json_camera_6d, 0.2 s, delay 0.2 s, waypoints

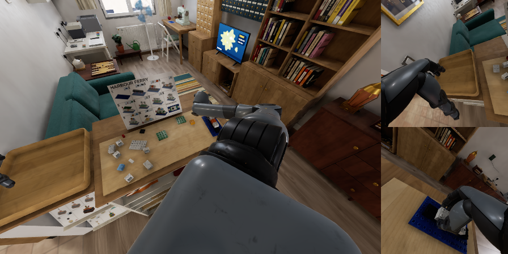R 149 -72 896, -2 63 77, 95 -24 22, 26, tips 17 24 123, 25 66 124, 6 67 124, -14 42 56. L -520 120 346, 0 63 78, 85 41 -34, 96, tips 17 13 122, 29 -106 123, 6 -107 125, -18 -107 121. Base. Head -58 51. Camera 707, 0 -63 -78
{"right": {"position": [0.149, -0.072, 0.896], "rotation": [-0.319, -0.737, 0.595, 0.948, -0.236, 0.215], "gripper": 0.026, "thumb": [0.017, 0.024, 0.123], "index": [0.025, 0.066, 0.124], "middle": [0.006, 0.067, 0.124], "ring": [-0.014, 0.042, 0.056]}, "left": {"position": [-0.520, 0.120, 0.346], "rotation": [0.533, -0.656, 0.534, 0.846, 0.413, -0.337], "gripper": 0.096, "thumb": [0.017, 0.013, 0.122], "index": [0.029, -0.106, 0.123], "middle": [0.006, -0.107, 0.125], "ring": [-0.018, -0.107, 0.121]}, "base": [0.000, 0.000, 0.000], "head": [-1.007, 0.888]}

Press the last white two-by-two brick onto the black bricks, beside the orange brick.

{"right": {"position": [0.149, -0.073, 0.898], "rotation": [-0.318, -0.737, 0.596, 0.948, -0.235, 0.215], "gripper": 0.013, "thumb": [0.019, 0.042, 0.119], "index": [0.024, 0.058, 0.122], "middle": [0.006, 0.060, 0.122], "ring": [-0.013, 0.041, 0.057]}, "left": {"position": [-0.519, 0.120, 0.346], "rotation": [0.533, -0.656, 0.534, 0.846, 0.413, -0.337], "gripper": 0.096, "thumb": [0.017, 0.013, 0.122], "index": [0.029, -0.106, 0.123], "middle": [0.006, -0.107, 0.125], "ring": [-0.018, -0.107, 0.121]}, "base": [0.000, 0.000, -0.001], "head": [-1.007, 0.888]}
